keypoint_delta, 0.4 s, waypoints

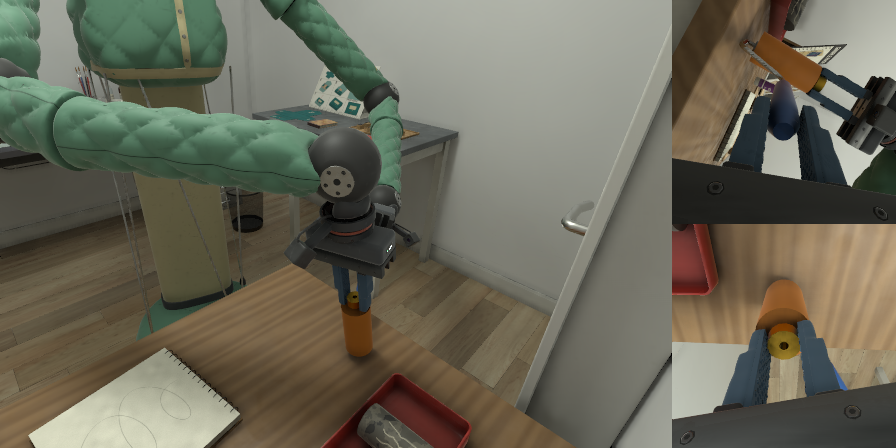R 39 353 424, 12 99 7, -86 7 51, 23. L 78 396 579, -20 13 -97, 17 -97 -16, 23. Base. Camera 472, 2 48 88, 100 -3 0

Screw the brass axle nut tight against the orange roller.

R500501500480505471519495529 L500500500498509502501491499 B500500500
